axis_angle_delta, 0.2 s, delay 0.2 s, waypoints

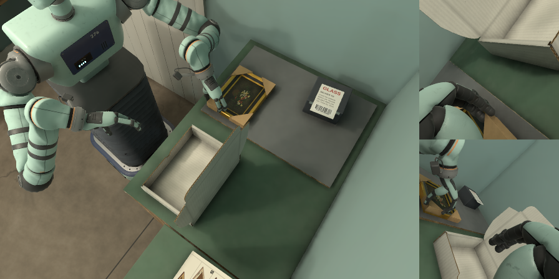R 443 -126 176, 24 24 -94, 66 67 34, 81, tips 13 -10 103, 18 89 104, 3 90 105. L 524 166 44, 0 0 -100, -99 11 0, 52, tips 13 -6 104, 18 -69 105, 3 -72 105. Base. Camera 925 -229 925, -33 29 -90, 74 67 -5

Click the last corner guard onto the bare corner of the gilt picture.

right position: 0.0 0.1 0.0; rotation: -1.00 -0.03 -0.02 0.1; thumb: 0.0 0.0 0.0; index: 0.0 0.0 0.0; middle: 0.0 0.0 0.0
left position: 0.0 0.0 0.0; rotation: 0.42 -0.23 0.88 0.3; gripper: 6.6; thumb: -0.1 0.7 0.0; index: 0.0 -1.0 0.0; middle: 0.0 -0.7 0.0
base: 0.0 0.0 0.0
